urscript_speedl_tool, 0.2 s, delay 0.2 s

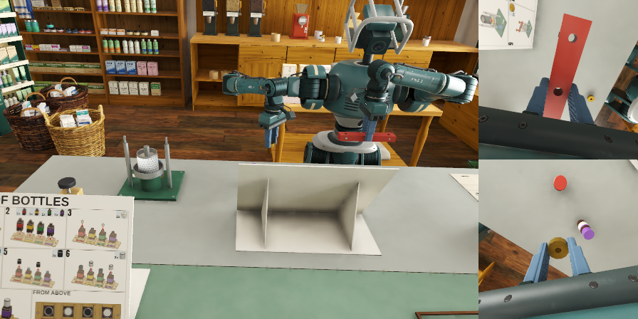R 133 527 1114, 0 100 0, -64 0 -77, 29. L 431 437 1002, 0 100 -1, 1 1 100, 30. Base. Camera 688, 1 47 88, 100 -3 0

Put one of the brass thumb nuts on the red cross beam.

speedl(in_tool([0.000, 0.000, 0.000, 0.00, 0.00, 0.00]), a=5) # right
rq_move(255) # right
speedl(in_tool([0.000, 0.000, 0.000, 0.00, 0.00, 0.00]), a=5) # left
rq_move(255) # left
set_base([-0.001, -0.140, 0.01])
